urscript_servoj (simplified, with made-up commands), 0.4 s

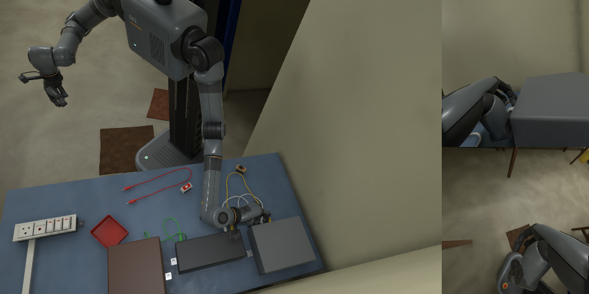R joints 12 49 -27 132 50 -110 148, 438 -193 169, 7 56 -83, -6 -82 -56, 6, tips 17 30 108, 25 62 109, 6 44 75, -13 40 67. L joints 5 21 31 56 -48 -97 145, 220 713 46, -27 58 -77, 90 -14 -42, 0, tips 12 -38 105, 25 -54 109, 6 -45 63, -14 -43 56. Torso joints 723. Base. Camera 659 653 1049, -50 -24 -83, -62 77 15
right: servoj([0.2112, 0.8545, -0.4782, 2.3103, 0.8678, -1.9159, 2.5912])
right: rq_move(239)
right: set_thumb([0.017, 0.030, 0.108])
right: set_index([0.025, 0.062, 0.109])
right: set_middle([0.006, 0.044, 0.075])
right: set_ring([-0.013, 0.040, 0.067])
left: servoj([0.0803, 0.3709, 0.5416, 0.9707, -0.8374, -1.6998, 2.5242])
left: rq_move(255)
left: set_thumb([0.012, -0.038, 0.105])
left: set_index([0.025, -0.054, 0.109])
left: set_middle([0.006, -0.045, 0.063])
left: set_ring([-0.014, -0.043, 0.056])
set_torso([0.723])
set_base([0.000, 0.000, 0.0000])

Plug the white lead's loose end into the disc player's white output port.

right: servoj([0.2101, 0.8550, -0.4775, 2.3113, 0.8677, -1.9156, 2.5911])
right: set_middle([0.006, 0.043, 0.075])
right: set_ring([-0.013, 0.040, 0.066])
left: servoj([0.0528, 0.3459, 0.5439, 1.0256, -0.8448, -1.7146, 2.5126])
left: set_thumb([0.021, -0.049, 0.099])
left: set_index([0.024, -0.042, 0.100])
left: set_ring([-0.013, -0.043, 0.056])
set_base([0.000, 0.000, -0.0001])
